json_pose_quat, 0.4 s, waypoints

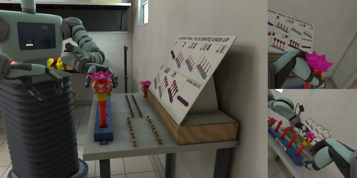R 622 -248 957, -2 45 -89, 47 79 39, 30, tips 13 18 105, 18 60 105, 4 61 105. L 659 -95 957, 66 -58 -47, -66 -75 0, 72, tips 12 3 105, 18 -82 106, 3 -82 105. Base. Camera 1096 -492 1107, -58 76 -28, 79 61 0
{"right": {"position": [0.622, -0.248, 0.957], "rotation": [0.065, -0.235, -0.944, -0.222], "gripper": 0.030, "thumb": [0.013, 0.018, 0.105], "index": [0.018, 0.060, 0.105], "middle": [0.004, 0.061, 0.105]}, "left": {"position": [0.659, -0.095, 0.957], "rotation": [0.181, 0.802, -0.304, 0.481], "gripper": 0.072, "thumb": [0.012, 0.003, 0.105], "index": [0.018, -0.082, 0.106], "middle": [0.003, -0.082, 0.105]}, "base": [0.000, 0.000, 0.000]}

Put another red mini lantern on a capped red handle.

{"right": {"thumb": [0.013, 0.017, 0.105], "middle": [0.004, 0.060, 0.105]}, "left": {"position": [0.651, -0.087, 0.963], "gripper": 0.075, "thumb": [0.012, 0.005, 0.105], "index": [0.018, -0.083, 0.106], "middle": [0.003, -0.083, 0.105]}}
